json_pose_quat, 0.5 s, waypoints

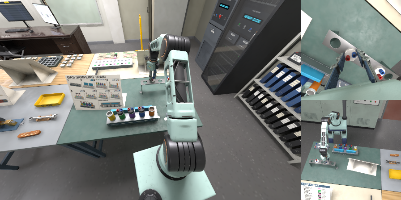R 662 -100 160, 0 1 -100, 65 -76 -1, 44. Base. Head -16 52. Camera -7 114 753, 59 -17 -79, -28 -96 0
{"arm": {"position": [0.662, -0.100, 0.160], "rotation": [0.004, -0.937, -0.348, 0.000], "gripper": 0.044}, "base": [0.000, 0.000, 0.000], "head": [-0.280, 0.906]}

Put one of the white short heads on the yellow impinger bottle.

{"arm": {"position": [0.636, -0.057, 0.208], "rotation": [0.004, -0.957, -0.289, 0.000], "gripper": 0.030}, "head": [-0.280, 0.905]}
